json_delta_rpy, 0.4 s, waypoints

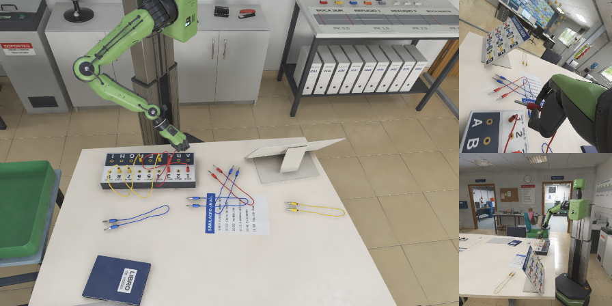R 333 -370 212, 13 -1 -99, 99 6 13, 2, tips 18 34 106, 19 56 108, 7 45 63, -11 43 56. Base. Camera 929 -1110 1358, -27 57 -77, 85 52 8

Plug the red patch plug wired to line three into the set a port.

{"arm": {"position": {"x": 14.8, "y": 64.5, "z": 2.8}, "rotation": {"roll": -8.2, "pitch": -16.7, "yaw": 21.5}, "grip": 0.00, "thumb": {"thumb_x": 2.0, "thumb_y": 21.0, "thumb_z": -13.0}, "index": {"index_x": 4.0, "index_y": -19.0, "index_z": -13.0}, "middle": {"middle_x": 0.0, "middle_y": 0.0, "middle_z": 0.1}, "ring": {"ring_x": 0.8, "ring_y": 0.3, "ring_z": -0.1}}}
